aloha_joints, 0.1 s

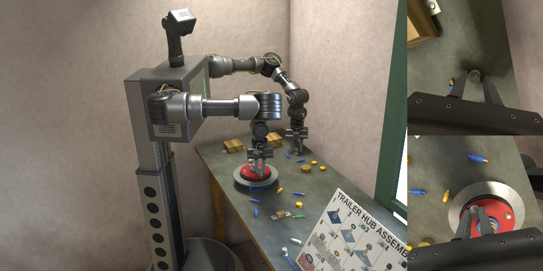R joints 90 -6 -115 106 -66 -7 98, 380 8 95, 0 0 -100, -98 -21 0, 17. L joints 83 41 -119 87 -56 -4 46, 517 361 24, 1 0 -100, 100 -1 1, 34. Torso joints 796. Base. Camera 607 -1437 971, -28 86 -43, 96 27 -9
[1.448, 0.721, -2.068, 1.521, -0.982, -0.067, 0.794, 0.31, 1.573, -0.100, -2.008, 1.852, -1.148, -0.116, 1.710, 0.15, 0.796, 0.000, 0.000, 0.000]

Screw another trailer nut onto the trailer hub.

[1.447, 0.721, -2.068, 1.520, -0.982, -0.066, 0.793, 0.09, 1.573, -0.100, -2.009, 1.851, -1.148, -0.114, 1.704, 0.09, 0.796, 0.000, 0.000, 0.000]
